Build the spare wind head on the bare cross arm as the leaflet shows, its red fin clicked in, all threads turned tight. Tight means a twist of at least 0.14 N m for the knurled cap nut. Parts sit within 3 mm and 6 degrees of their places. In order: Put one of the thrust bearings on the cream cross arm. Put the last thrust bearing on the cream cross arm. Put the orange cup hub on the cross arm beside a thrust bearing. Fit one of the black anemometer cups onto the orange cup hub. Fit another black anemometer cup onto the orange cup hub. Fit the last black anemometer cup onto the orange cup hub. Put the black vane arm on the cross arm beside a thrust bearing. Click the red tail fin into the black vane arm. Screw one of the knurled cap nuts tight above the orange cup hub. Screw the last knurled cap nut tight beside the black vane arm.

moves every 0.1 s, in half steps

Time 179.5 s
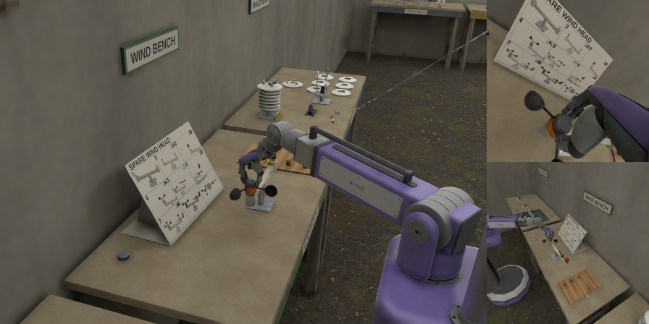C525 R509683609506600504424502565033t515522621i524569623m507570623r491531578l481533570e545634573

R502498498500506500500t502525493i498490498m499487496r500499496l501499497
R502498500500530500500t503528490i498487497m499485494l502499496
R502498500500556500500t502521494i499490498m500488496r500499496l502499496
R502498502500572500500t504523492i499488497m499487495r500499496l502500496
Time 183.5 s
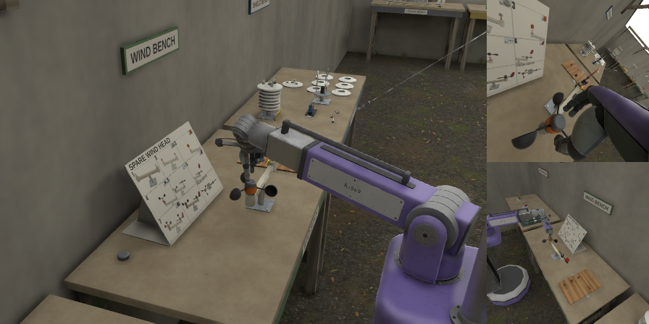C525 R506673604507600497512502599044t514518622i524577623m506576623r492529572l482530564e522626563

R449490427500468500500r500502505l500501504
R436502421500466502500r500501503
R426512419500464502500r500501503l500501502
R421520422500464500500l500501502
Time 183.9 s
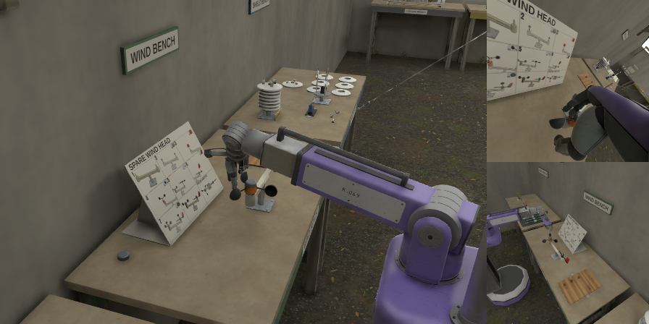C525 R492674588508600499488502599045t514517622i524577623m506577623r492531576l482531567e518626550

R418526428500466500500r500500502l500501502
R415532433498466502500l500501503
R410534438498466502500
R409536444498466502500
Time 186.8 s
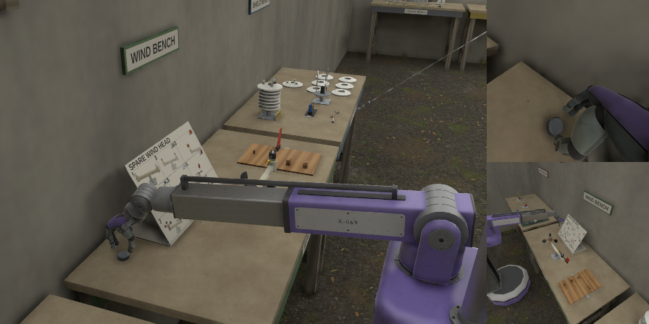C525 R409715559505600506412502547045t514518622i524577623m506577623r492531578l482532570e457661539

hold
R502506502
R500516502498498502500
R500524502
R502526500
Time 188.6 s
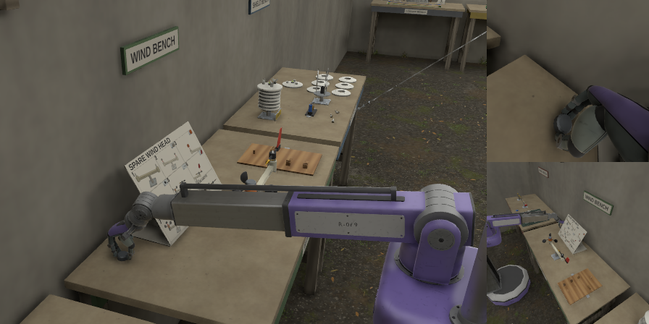C525 R409723559505600505411502546032t515523622i524570623m506568623r492531578l482532570e457667540

Rt500499500i500497500m500495500
Rt500500501i499500500m500499500
Rt501508499i499498500m500497499r500500498l501500500
Rt501516496i499495499m500495498r500499496l501499496
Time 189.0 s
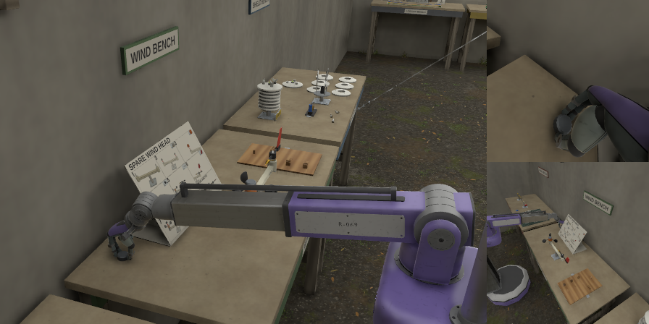C525 R409722559505600505411502546030t515523622i524569623m507567623r492531578l482532570e457667540

Rt502520494i499492499m499492497l502499496
Ri499492498r500499496l502499496
R504492501t502518494i499489498m499489496r500499496l502500496
R504482501r500499496l501499496
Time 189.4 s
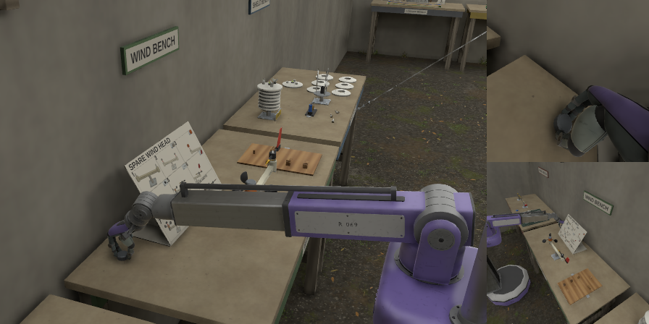C525 R409722559505600505411502546028t515525622i524569623m506567623r492530573l484531564e457667540

R508468500500498500500t501518495r500499496l501499496
R515456497500496500500r500499496l500499496
R536446493500492500500
R561442489500486500500r500499496l500500498
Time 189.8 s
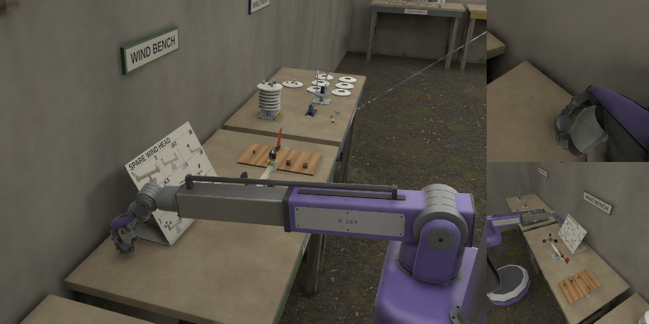C525 R413714558505600505410502543028t515524622i524568623m506566623r492529569l483530560e460661540

R585442492498482502500i498491498m500491497r500499496l500501498
R598442498498480502500
R606446508498480502500t502519494r500500496l500501498
R608448520498480502500
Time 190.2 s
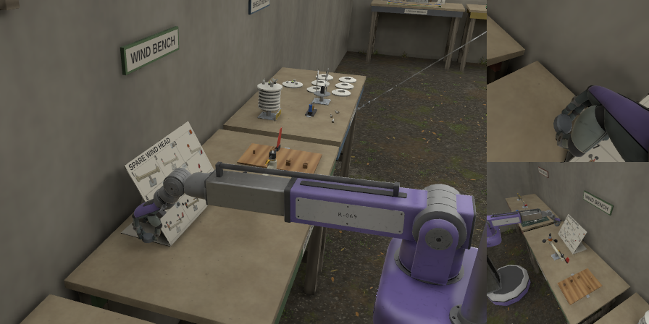C525 R432703558503600505405501530028t514525622i523568623m506566623r492528566l483531557e480651541

R604448532498480502500
R602448544496480499500
R596446553496480499500r500501498
R592448562496480499500
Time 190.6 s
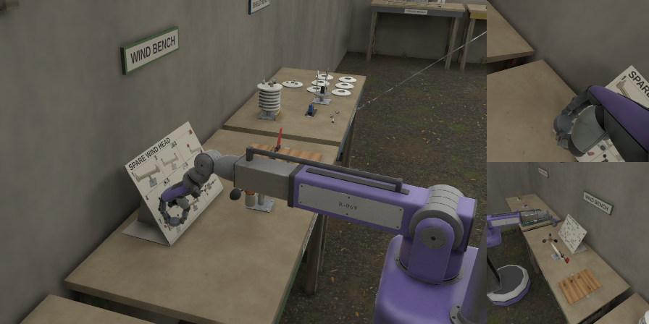C525 R452693567501600503401501517028t515525622i523568623m506566623r492529564l483531556e499643550

R586448571498480500500
R579448578498480500500
R570448584498480502500
R562450591498480502500
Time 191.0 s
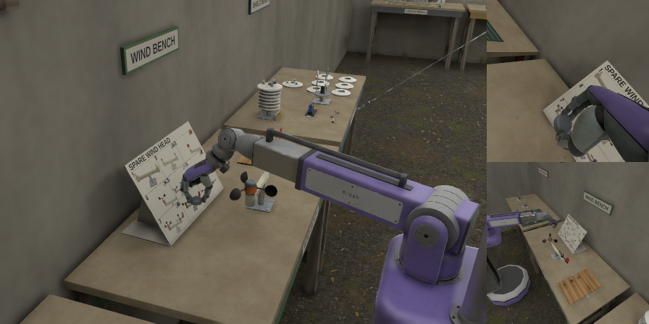C525 R467683582500600502400500503028t515525622i523568623m506566623r492529564l483531556e513635566

R553452596498482500500
R545454598498482500500
R533460594498484500500
R523468586498486500500
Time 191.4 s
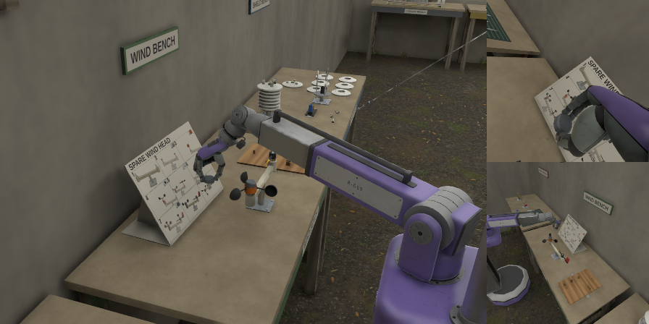C525 R475674601500600500400500491028t515525622i523568623m506566623r492529564l483531556e519627587

R514478566500490498500
R507484548500492498500
R503490527500494500500
hold
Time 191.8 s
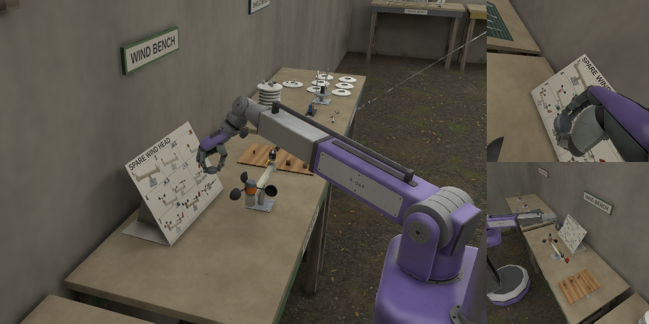C525 R476672610500600500401500486028t515525622i523568623m506566623r492529564l483531556e519624598

hold
R502498498
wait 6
B499497500
B497489500
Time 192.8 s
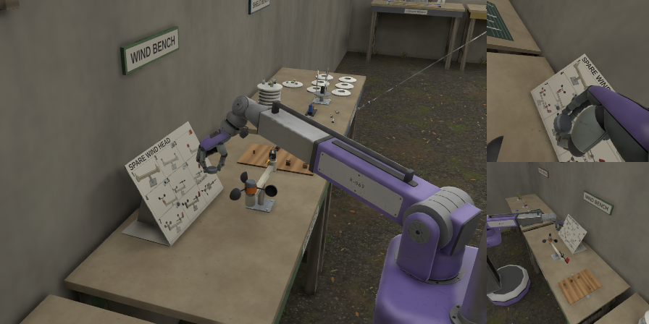C525 R476672610500600500401500486028t515525622i523568623m506566623r492529564l483531556e520624599

B495477500
B492465500
B489455499
R504498501 B487447499
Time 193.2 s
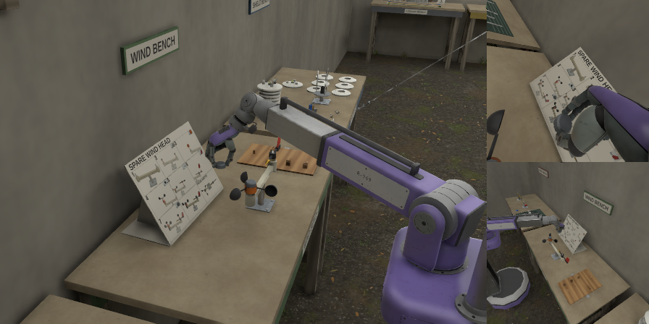C525 R484672622500600500401500486028t515525622i523568623m506566623r492529564l483531556e528624611

B487442499
B486439500
B486439500
B486442499
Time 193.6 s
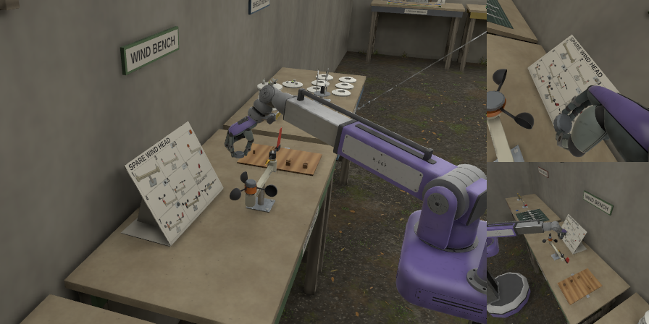C525 R500672644500600500401500486028t515525622i523568623m506566623r492529564l483531556e544624632

B487447499
B489455500
B492464500
B494475500
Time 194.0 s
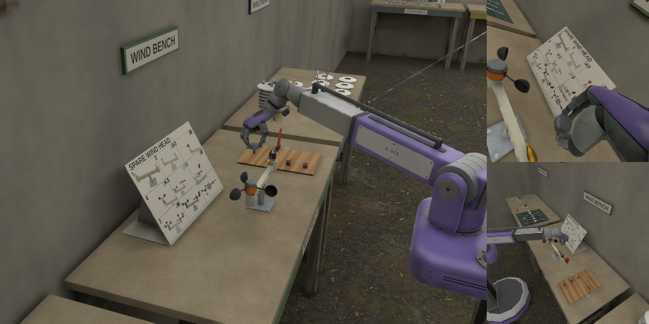C525 R513672661500600500401500486028t515525622i523568623m506566623r492529564l483531556e556624649

B497487500
hold
hold
hold
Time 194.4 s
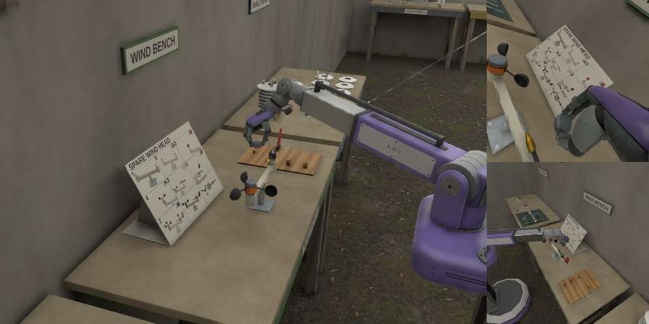C525 R515672663500600500401500486028t515525622i523568623m506566623r492529564l483531556e558624652

hold
R507498505500498500500
R512500510502496500500
R523504519504492501500
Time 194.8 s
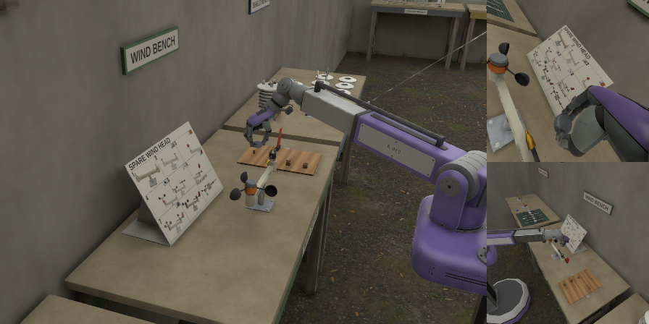C525 R516672664500600501401500485028t515525622i523568623m506566623r492529564l483531556e559624653

R534506525504488499500
R547510531506484499500
R555514535508484500500
R555518533506486499500
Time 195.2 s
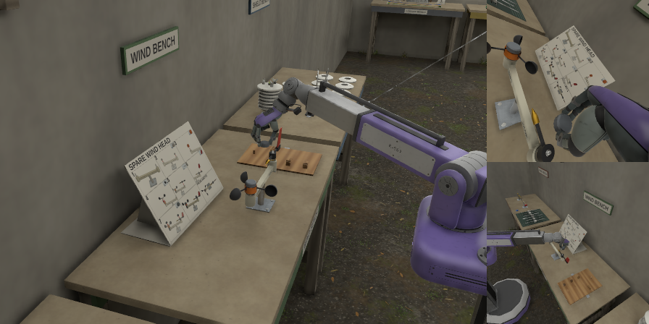C525 R524674670500600505403501475028t515525622i523568623m506566623r492529564l483531556e565626658

R545518529504490499500
R533518520
R520516512500498500500
R509510506
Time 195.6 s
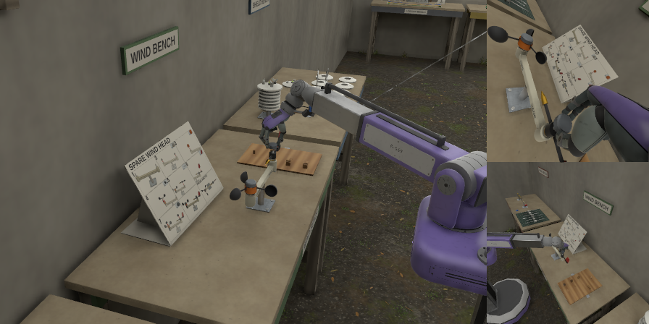C525 R531678675500600506404502471028t515525622i523568623m506566623r492529564l483531556e571629663

hold
hold
hold
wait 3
R502504498
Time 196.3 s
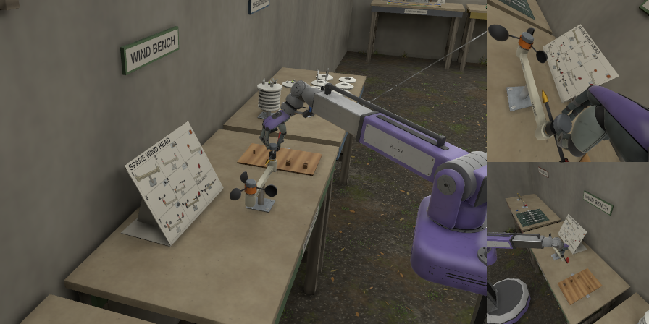C525 R531679675500600506404502471028t515525622i523568623m506566623r492529564l483531556e571630663

R502510498500500502500
R502514500
R502512500
R502510498
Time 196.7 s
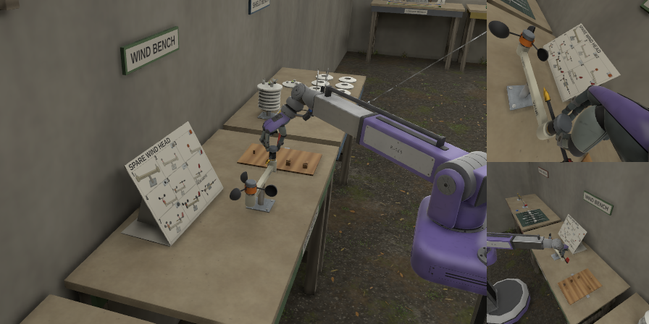C525 R531681675499600506404501471028t515525622i523568623m506566623r492529564l483531556e571632663

R502508498
hold
hold
hold
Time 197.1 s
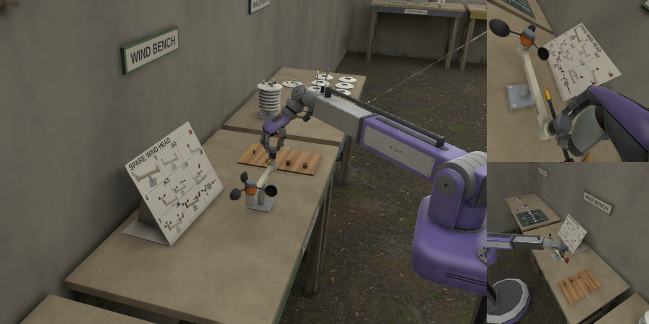C525 R531682675499600506404501471028t514525622i523568623m506566623r492529564l483531556e571633663

R500500498500544500500
R500500500500588500500
R502500498502612500500
R502500500502616500500
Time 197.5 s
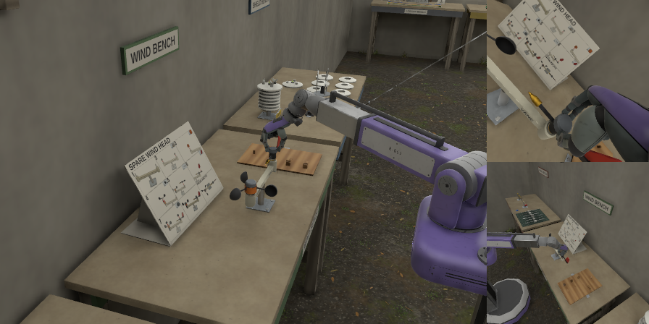C525 R531683675503600505404501527028t514525622i523568623m506566623r492529564l483531556e573633652

R500500498502618500500
R500498500502610500500
R500498500504574501500
R500498500504532501500
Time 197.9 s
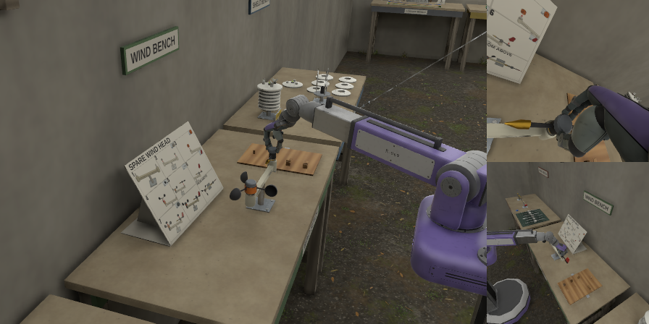C525 R531682675505600504437500578028t513525622i523568623m506566623r492529564l483531556e567633637

R502498500502508500500
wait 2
Rt502509498i500495499m500495498
Rt499500500i501500500m500501500r500499500
R500494500504500509500t500499500i500501500r500500501
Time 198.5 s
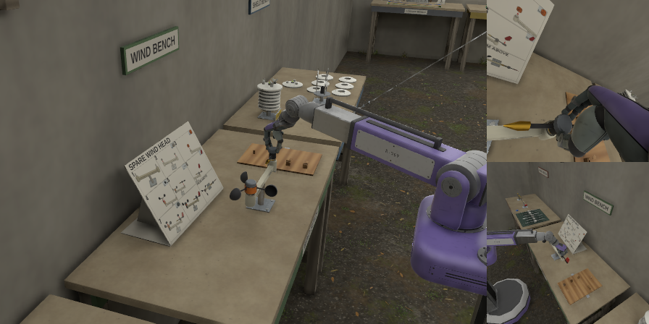C525 R531682676505600504438500578029t513524622i524568623m506567623r492529564l483531556e566633636

R500488500511500516500m500501500r500500499
R500484502514498521500t501500500i499501500m500501500r500500499
R498486502514498521500i500502500m500502500r500500499
R484490499509500516500t501499499i500505500m500505500
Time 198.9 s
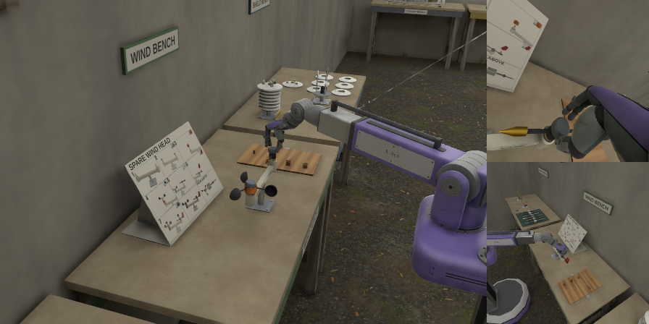C525 R530680676493599512438486577036t513518623i523570623m506568623r493529564l483531556e571635632

R470496496t501500499i500504500m500504500
R462498505
R464500520t502505499
R477502534t500506498
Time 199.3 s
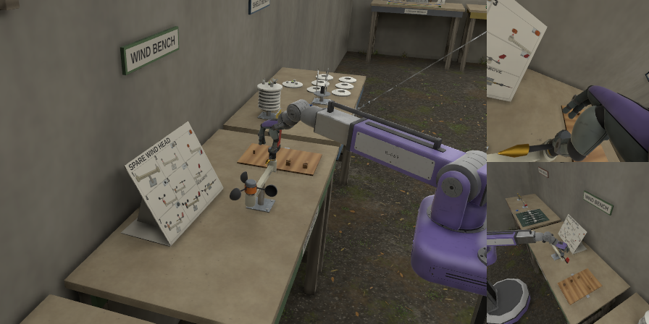C525 R524679677489599513439483577044t516514622i523574623m506572623r493529564l483531556e567636633

R494502542t497507498
R515502541t494507498
R530502534t490505499
R542502516t490500500
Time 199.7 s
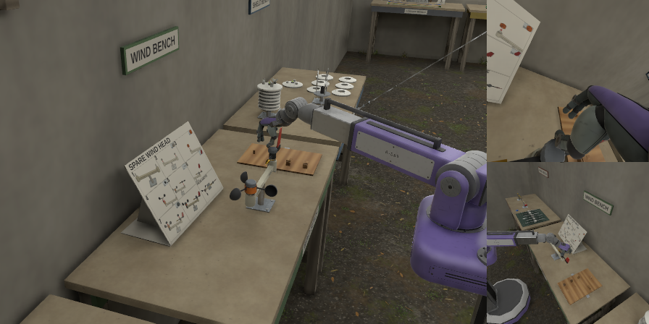C525 R525680684489599513439483578033t516525620i523574623m506572623r493529564l483531556e567636639

R541500498t493497501
R535500478t495495501
R524500468t499495501m500501500r500500501l500500501
R507500461t504498501m500503500r500500505l500500506
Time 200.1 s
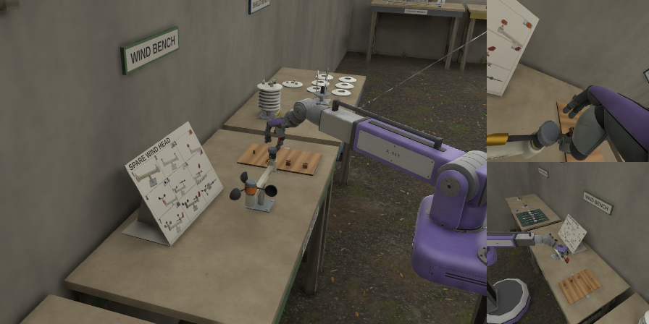C525 R532680681489598514439483577037t509522620i523574623m506572623r493529564l483531556e573636636

R491498464
R475498473t505499501l500500506
R462500485t507500501r499501502l500500502
R459502502r499501502l500500502
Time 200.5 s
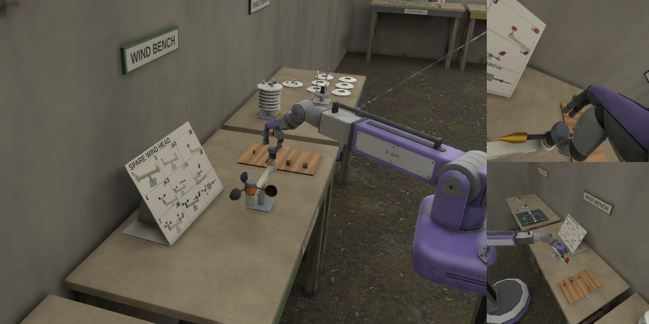C525 R528680676490599514439483577043t510516622i523574623m506575623r492529570l483531562e570636632

R464502520t508505501
R475504534
R492502541t501508500
R513502539t497507499
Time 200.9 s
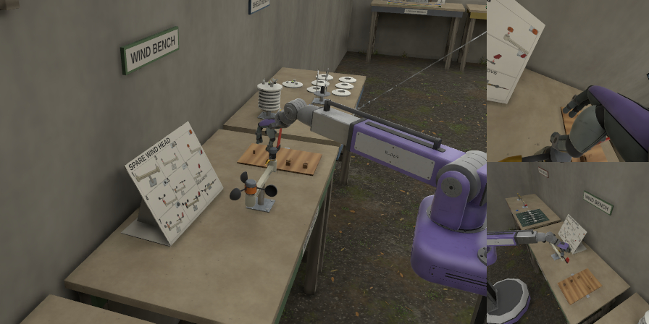C525 R523680680490599513439483577040t522520623i523574623m506575623r492530572l482531563e565636636

R529500532t494504499
R539500518t492501500
R543498500t490497500
R538500481t491493501
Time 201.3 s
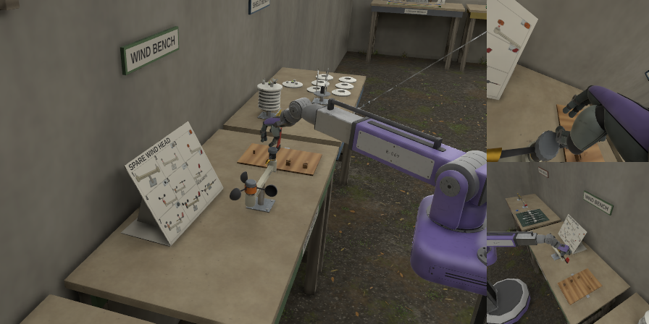C525 R529680684489598514439483577028t518531620i523574623m506575623r492530572l482531563e570636639

R528500469t492488502
R507500461t496487502
R489500461t500488502
R475500471t502492501
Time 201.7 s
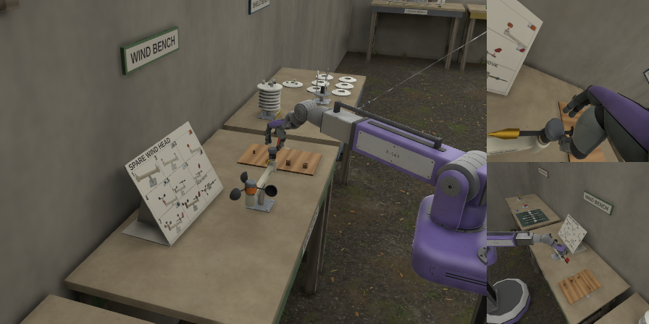C525 R531680678489598514439483577039t507520621i523574623m506575623r492530572l482531563e573636633

R465500483t505494501
R461500503t507498500
R466500520t506502500
R477500534t505505499
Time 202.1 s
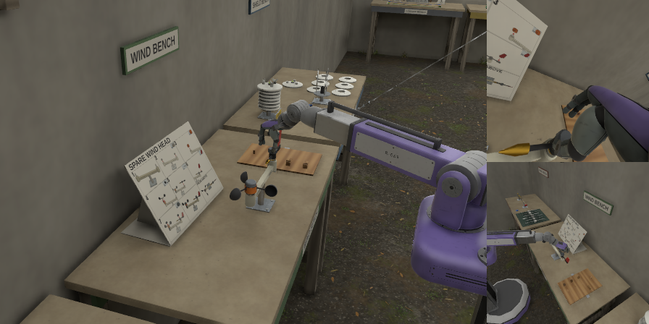C525 R524680677490599513439483577048t515512623i523574623m506575623r492530572l482531563e567636633

R492502541t501507499
R513502541t497508499
R530502534t493508499
R545500521t491505500
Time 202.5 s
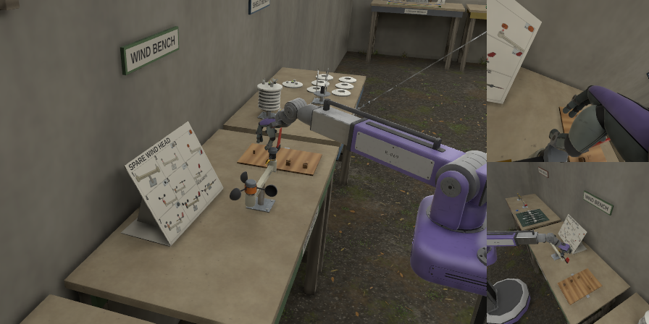C525 R524680683489599513439483578035t525524621i523574623m506575623r492530572l482531563e566636639

R548498503t489498501
R540498481t488494501
R526500468t489489502
R510500459t492487502
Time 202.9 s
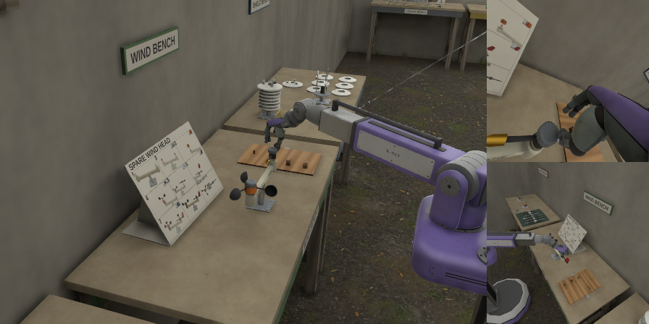C525 R531680682489598514439483577033t510527620i523574623m506575623r492530572l482531563e573636636

R495500462t497489501
R492500476t501493501
R496500489t503496500
Rt505501500l500500501
